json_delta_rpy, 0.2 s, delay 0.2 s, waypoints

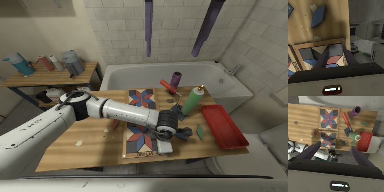R 432 -84 430, 0 0 -100, 0 -100 0, 128. L 274 -71 28, 0 0 -100, -100 -7 0, 59. Base. Head 0 50. Camera 147 0 563, 64 0 -77, 0 -100 0

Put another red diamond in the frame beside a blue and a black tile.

{"right": {"position": {"x": 0.6, "y": 0.3, "z": 0.6}}, "left": {"position": {"x": 0.5, "y": 1.0, "z": 2.0}, "rotation": {"roll": -0.5, "pitch": 0.0, "yaw": 0.0}}, "base": {"forward": -0.6, "left": 0.0, "turn_left": 0.0}, "head": {"pan": 0.1, "tilt": -0.1}}
